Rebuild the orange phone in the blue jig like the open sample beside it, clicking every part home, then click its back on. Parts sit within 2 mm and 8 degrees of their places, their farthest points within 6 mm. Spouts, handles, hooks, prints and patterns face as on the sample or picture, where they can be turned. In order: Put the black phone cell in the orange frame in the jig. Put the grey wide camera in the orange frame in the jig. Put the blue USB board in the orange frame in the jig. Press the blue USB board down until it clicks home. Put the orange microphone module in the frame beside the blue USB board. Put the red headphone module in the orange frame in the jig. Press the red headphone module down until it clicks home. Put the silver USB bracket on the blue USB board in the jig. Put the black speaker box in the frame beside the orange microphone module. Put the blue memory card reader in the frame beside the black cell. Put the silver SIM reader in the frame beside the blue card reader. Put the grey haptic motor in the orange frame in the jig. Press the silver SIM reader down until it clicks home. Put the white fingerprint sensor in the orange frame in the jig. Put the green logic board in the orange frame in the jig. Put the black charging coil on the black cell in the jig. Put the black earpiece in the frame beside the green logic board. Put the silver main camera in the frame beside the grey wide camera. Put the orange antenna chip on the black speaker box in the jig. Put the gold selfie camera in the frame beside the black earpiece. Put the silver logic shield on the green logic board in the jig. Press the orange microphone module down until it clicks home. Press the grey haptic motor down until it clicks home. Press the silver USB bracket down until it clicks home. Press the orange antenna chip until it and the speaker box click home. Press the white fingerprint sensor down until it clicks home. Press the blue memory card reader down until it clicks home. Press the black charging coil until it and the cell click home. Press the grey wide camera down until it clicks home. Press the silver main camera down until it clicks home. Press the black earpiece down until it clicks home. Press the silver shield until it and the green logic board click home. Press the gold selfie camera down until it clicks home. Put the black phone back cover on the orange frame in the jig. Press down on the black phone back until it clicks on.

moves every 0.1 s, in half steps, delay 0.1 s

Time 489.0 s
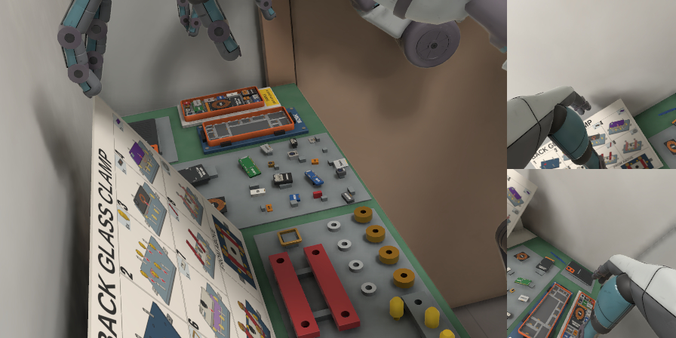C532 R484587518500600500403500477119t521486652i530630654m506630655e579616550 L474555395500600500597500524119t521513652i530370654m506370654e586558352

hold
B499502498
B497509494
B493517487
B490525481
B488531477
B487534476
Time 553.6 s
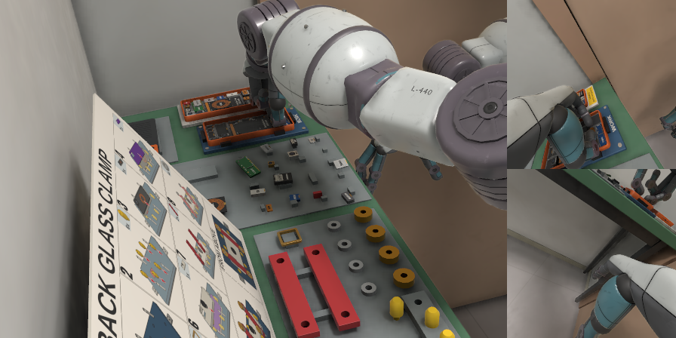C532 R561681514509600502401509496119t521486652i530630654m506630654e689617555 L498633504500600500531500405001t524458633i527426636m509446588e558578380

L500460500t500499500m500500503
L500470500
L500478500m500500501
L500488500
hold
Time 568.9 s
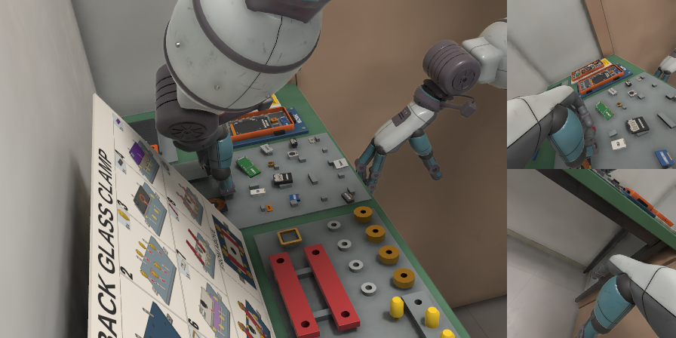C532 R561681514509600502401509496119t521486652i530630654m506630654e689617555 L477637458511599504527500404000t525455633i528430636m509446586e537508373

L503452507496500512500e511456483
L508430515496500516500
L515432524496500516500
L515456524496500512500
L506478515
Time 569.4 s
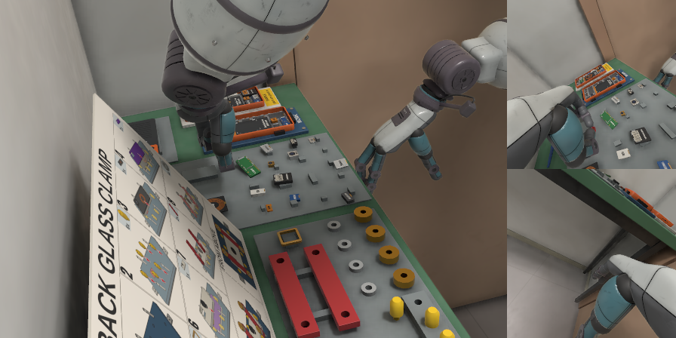C532 R561681513509600502401509496119t521486652i530630654m506630654e689617555 L478626460502600502528501404000t524454633i528430636m509446584e538497371

hold
hold
hold
hold
hold
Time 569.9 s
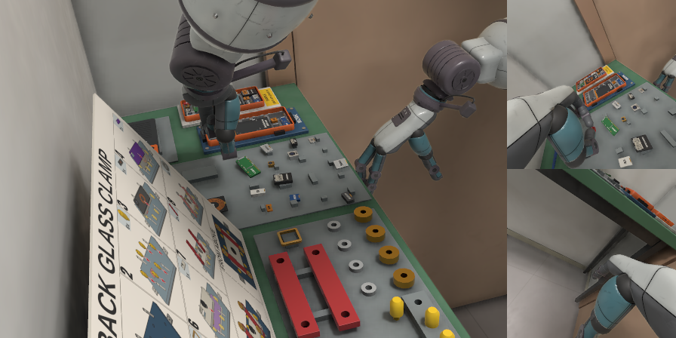C532 R561681513509600502401509496119t521486652i530630654m506630654e689617555 L479623462500600501527501404000t524454633i528430636m509446584e538493372

hold
L500500502
hold
hold
hold
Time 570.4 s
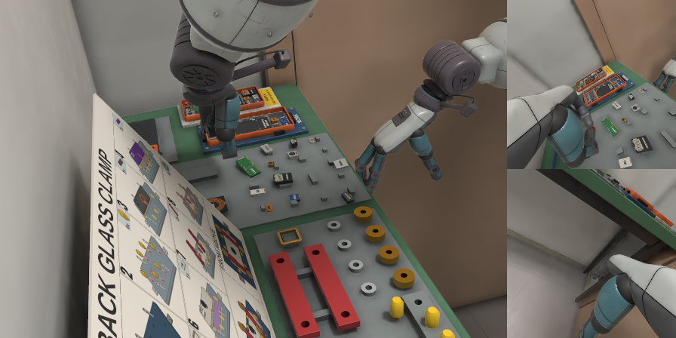C532 R561681514509600502401509496119t521486652i530630654m506630654e689617555 L479623462500600501527501404000t524454633i528430636m509446584e538493373

L492488527504500499500
L483480560507500497500
L472482597511498496500
L467494616513498494500
L464502620513498494500
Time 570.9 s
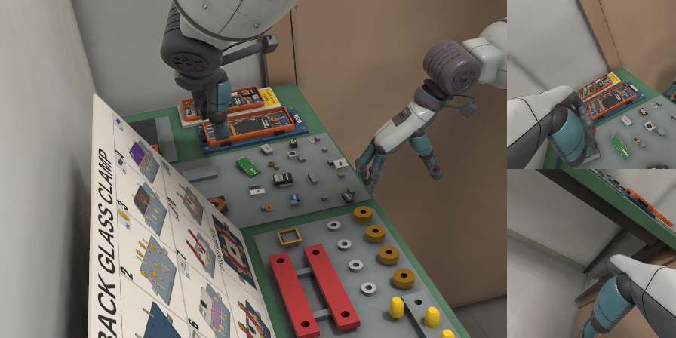C532 R561681513509600502401509496119t521486652i530630654m506630654e689617555 L475620476502600506528505404000t524454633i528430636m509446584e535495378

L465502612513498496500
L472502597512498498500
L478506582510498497500
L483512562508498497500
L487514547506500499500
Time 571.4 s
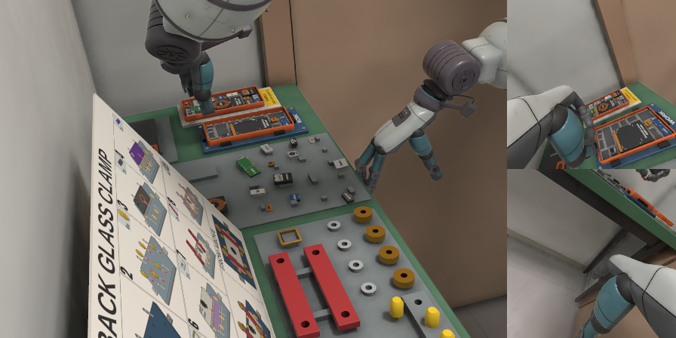C532 R561681514509600502401509496119t521486652i530630654m506630654e689617555 L468621501507599515530513405000t524454633i528430636m509446584e529506394

L490514527504500501500
L496508514
hold
hold
hold
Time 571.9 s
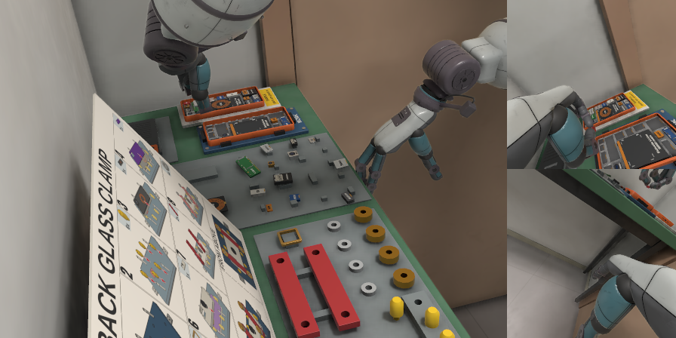C532 R561681514509600502401509496119t521486652i530630654m506630654e689617555 L466623506507598517530514406000t524454633i528430636m509446584e528512399

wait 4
L498500498
hold
hold
hold
L502518500
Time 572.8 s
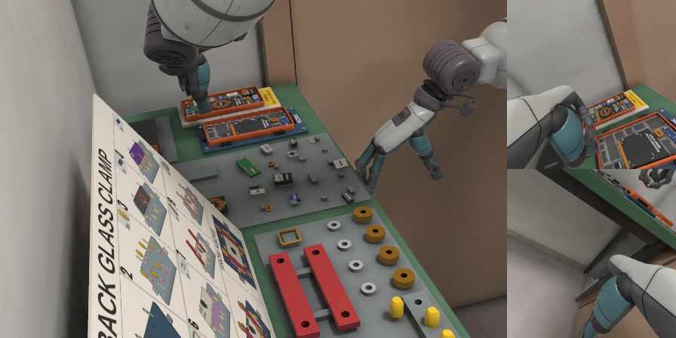C532 R561681514509600502401509496119t521486652i530630654m506630654e689617555 L466623506507598517530515406000t524454633i528430636m509446584e528512399

L502536500
L504548501
L502542500
L500530500
L500522500
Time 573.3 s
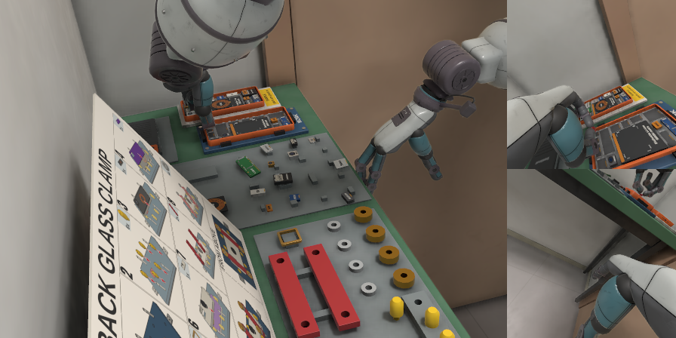C532 R561681514509600502401509496119t521486652i530630654m506630654e689617555 L467631506507598517530515406000t524454633i528430636m509446584e528518400

hold
L502504500
hold
hold
hold
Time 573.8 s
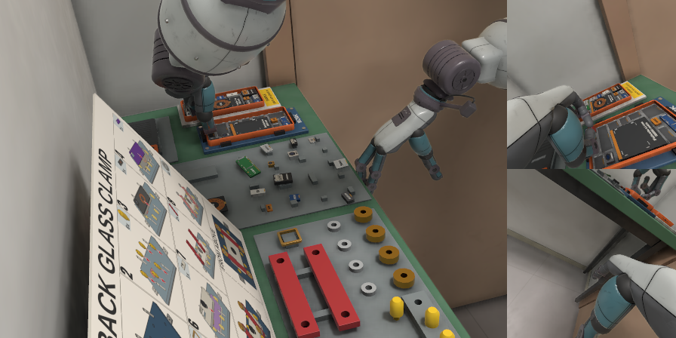C532 R561681514509600502401509496119t521486652i530630654m506630654e689617555 L467633506507598517530515406000t524454633i528430636m509446584e528520400

Lt501499500i500502499
Lt501500500i500501500
Lt500501500i500499500
hold
Lt500502500i500498500
Lt500501500i500497500m500500504
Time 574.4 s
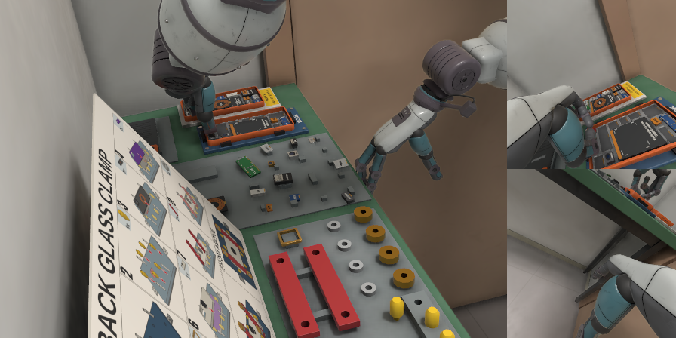C532 R561681514509600502401509496119t521486652i530630654m506630654e689617555 L467633506507598517530515406000t525455634i528430636m509446584e528520400

Li499498500m500500506
Lm500500507
L500490500m500499505
L500470500m500499503
L498458500
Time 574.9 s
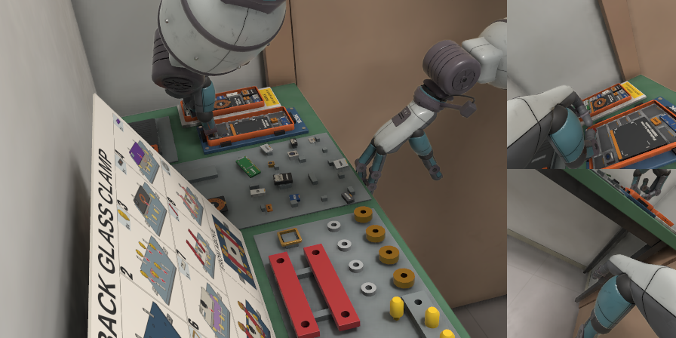C532 R561681514509600502401509496119t521486652i530630654m506630654e689617555 L467633506507598517530515406000t525456634i527427636m509446591e528520400

L500458500m500500501
L502470500
L500480500
L498488500
hold
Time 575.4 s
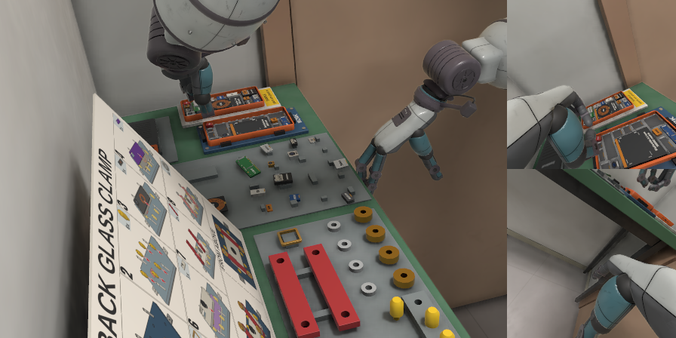C532 R561681514509600502401509496119t521486652i530630654m506630654e689617555 L467624506506598517530515406000t525456634i527427636m509446592e528513399

hold
hold
Lt504498501i500496502m500500502
Lt529485501i497471511m499499518
Lt551466493i501431507m496464556
Lt554447477i507413490m496399553
